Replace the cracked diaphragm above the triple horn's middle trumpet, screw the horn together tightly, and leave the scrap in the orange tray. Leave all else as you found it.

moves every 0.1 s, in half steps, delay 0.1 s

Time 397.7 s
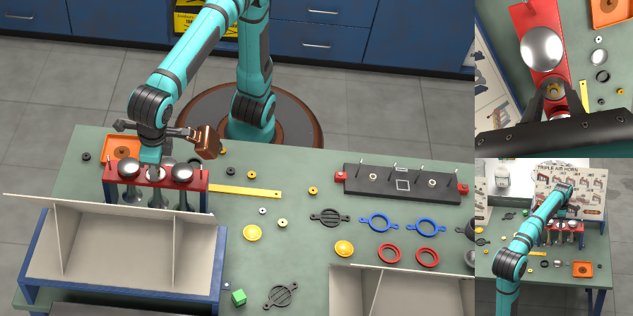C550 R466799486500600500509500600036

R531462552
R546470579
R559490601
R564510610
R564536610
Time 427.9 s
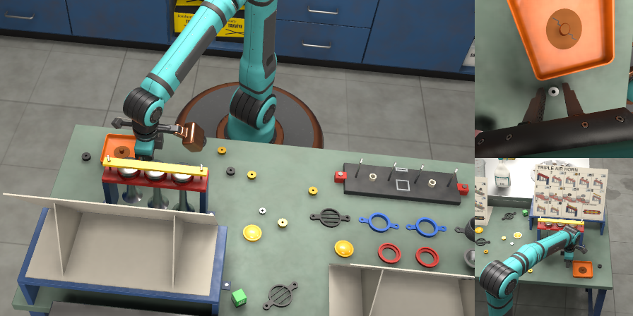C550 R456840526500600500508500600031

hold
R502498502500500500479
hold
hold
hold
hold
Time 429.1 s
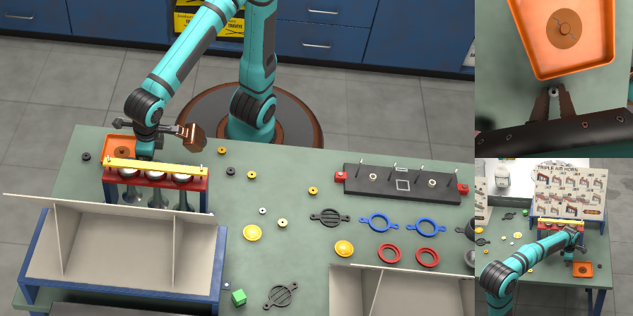C550 R456840526500600500508500600017

R498406496
R496378492
R493362484
R489358475
R482360465
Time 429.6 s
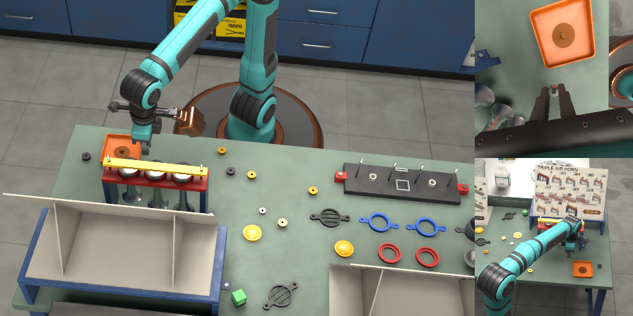C550 R455820524500600500508500600017

R476364453
R469372440
R464380426
R457396412
R449414399
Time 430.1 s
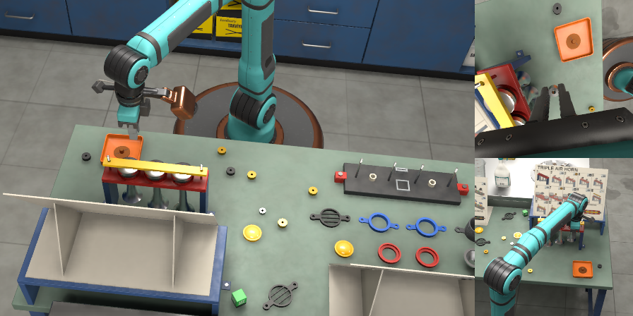C550 R449793512500600500508500600017

R446440393
R446464395
R457490414
R469508438
R484512467
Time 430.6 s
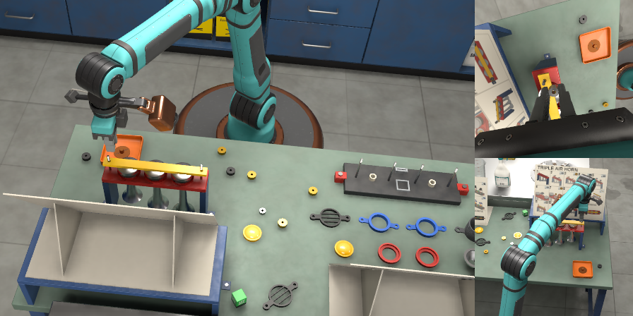C550 R439783492500600501508499600017

R495506486
hold
hold
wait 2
R502500502
R502502502
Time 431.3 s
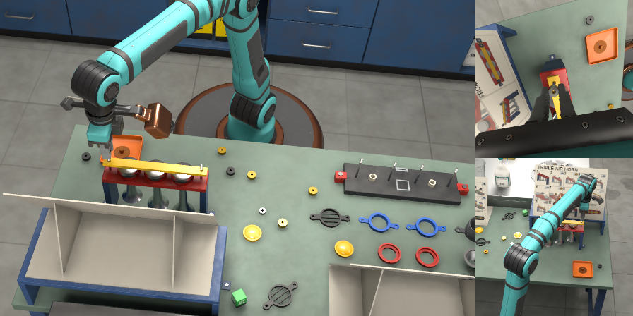C550 R437785489500600500508500600017

R502506502
R502508502
R502510502
R502510502
R502508502
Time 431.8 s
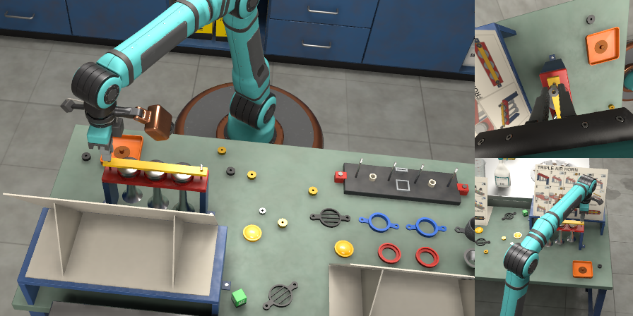C550 R437787489500600500508500600017

R502508502
R502510502
R502510502
R502510502
R502508502
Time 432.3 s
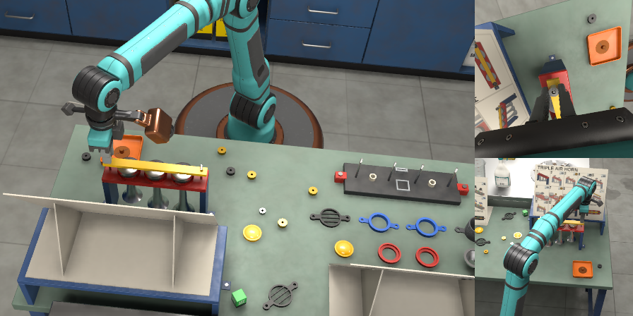C550 R437789489500600500508500600017

R502510502
R502508502
R502506502
hold
hold
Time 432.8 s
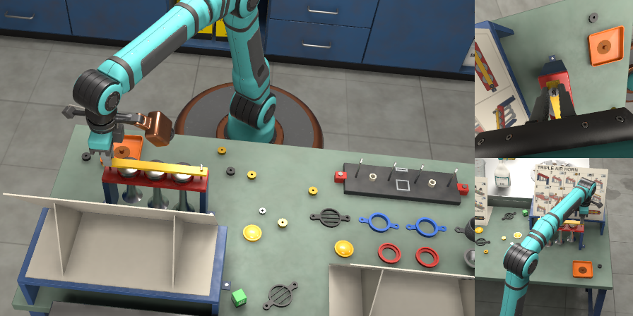C550 R437792489500600500508500600017

hold
R502498502500502500514
hold
hold
hold
hold
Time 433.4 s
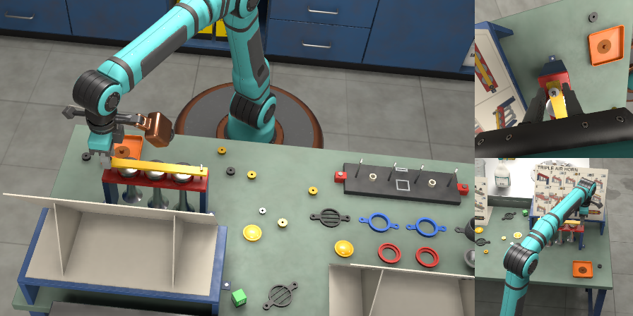C550 R437792489500600500509500600031

hold
R510476503
R522454503
R554436501
R586434501
R614444500
R630458499
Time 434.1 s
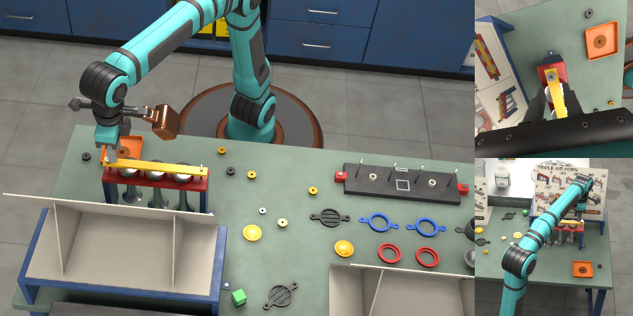C550 R444784489500600500509500600031

R636476499
R640488499
R640498499
R640506499
R640516499
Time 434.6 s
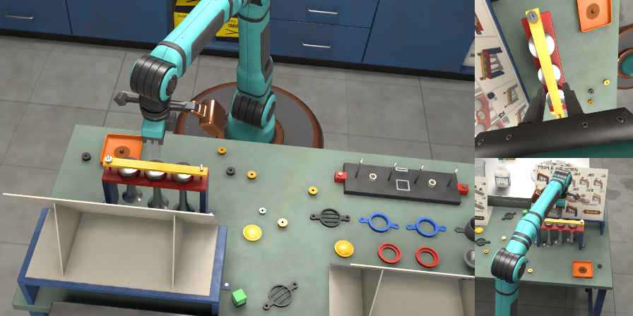C550 R471779488499600500509500600031

R638524499
R636534499
R634542499
R630552499
R626560499
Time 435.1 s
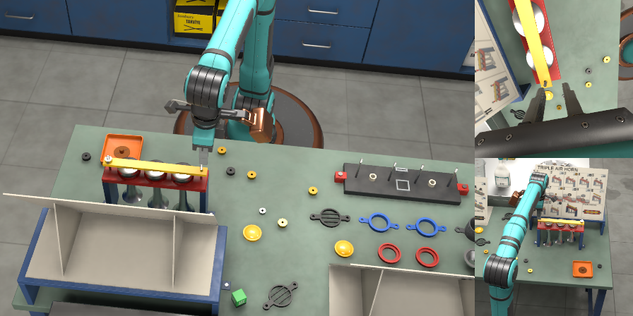C550 R499785488499600500509500600031

R620572500
R612582498
R602594499
R590602499
R576614500
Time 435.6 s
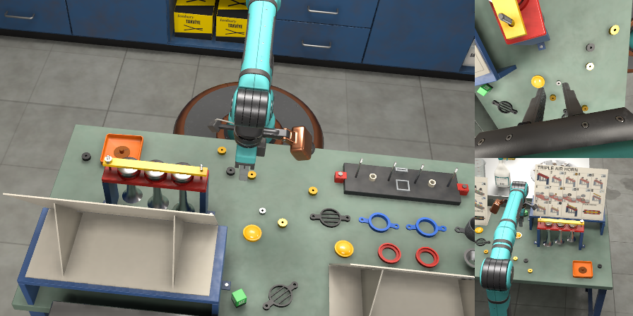C550 R524800488499600500509500600031

R562620501
R546622502
R532614502
R518594501
R508570500
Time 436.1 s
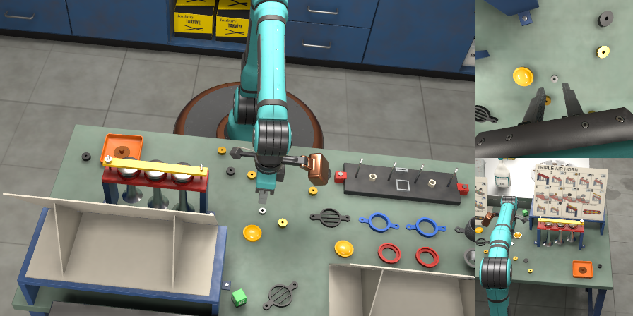C550 R536824488499600500509500600031

R502540502
hold
hold
hold
hold
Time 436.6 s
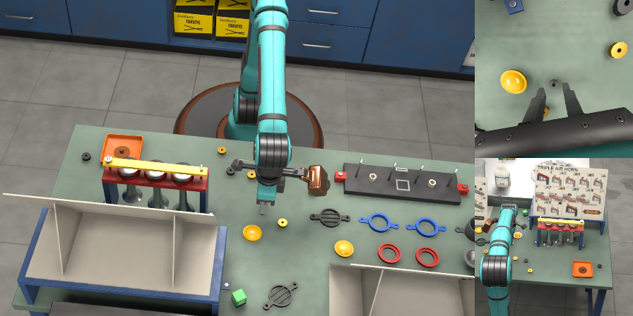C550 R537834487500600500509500600031

hold
hold
R498498502
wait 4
R500508502
R500520502
R500530502
